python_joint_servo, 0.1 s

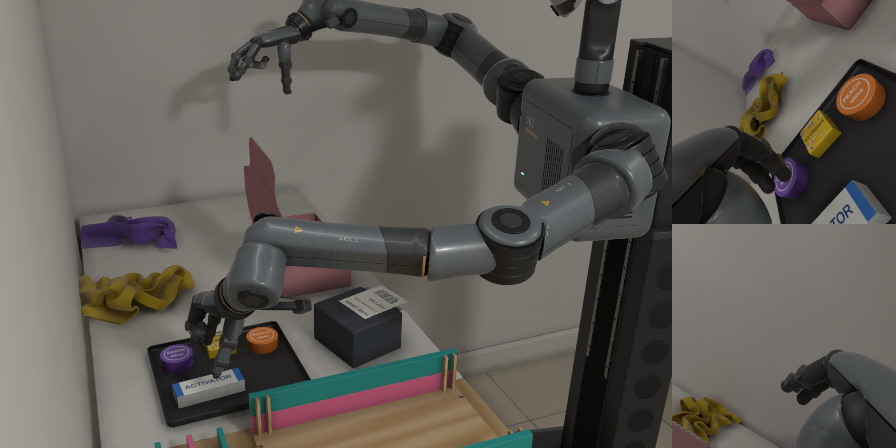R joints 80 99 -60 106 102 -44 23, 638 -315 380, 28 27 -92, 92 19 34, 96, tips 17 -13 122, 29 106 123, 6 107 125, -13 40 67. L joints 66 45 -51 51 103 -57 -73, 770 242 80, 34 2 -94, -27 96 -7, 69, tips 17 -4 123, 27 -89 124, 6 -90 124, -13 -40 67. Torso joints 588. Base. Camera 723 1223 736, -14 -90 -41, -99 16 0
right.servo_j([1.396, 1.726, -1.048, 1.858, 1.784, -0.772, 0.396])
right.gripper.move(0.096)
right.move_thumb(0.017, -0.013, 0.122)
right.move_index(0.029, 0.106, 0.123)
right.move_middle(0.006, 0.107, 0.125)
right.move_ring(-0.013, 0.040, 0.067)
left.servo_j([1.155, 0.783, -0.889, 0.894, 1.804, -1.001, -1.280])
left.gripper.move(0.069)
left.move_thumb(0.017, -0.004, 0.123)
left.move_index(0.027, -0.089, 0.124)
left.move_middle(0.006, -0.090, 0.124)
left.move_ring(-0.013, -0.040, 0.067)
torso.move(0.588)
base.move(0.000, 0.000, 0.000)

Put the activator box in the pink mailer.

right.servo_j([1.395, 1.726, -1.048, 1.857, 1.786, -0.772, 0.394])
right.move_index(0.029, 0.106, 0.124)
left.servo_j([1.153, 0.778, -0.889, 0.883, 1.799, -0.996, -1.289])
left.move_index(0.028, -0.089, 0.124)
left.move_middle(0.006, -0.089, 0.125)
left.move_ring(-0.013, -0.040, 0.066)
